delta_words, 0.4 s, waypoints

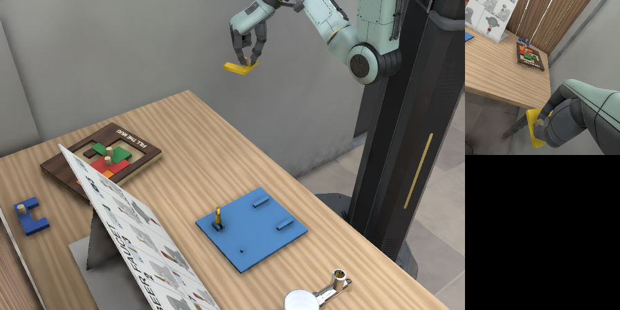R 48 651 1200, 1 100 0, -96 0 -27, 2, tips 19 40 148, 21 69 150, 8 54 76, -14 51 67. Base. Camera 1554, 0 65 76, 100 -1 0

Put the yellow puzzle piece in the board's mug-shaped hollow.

R right 0 close 2t501507498i501492497m500500500r500500500 B500500617
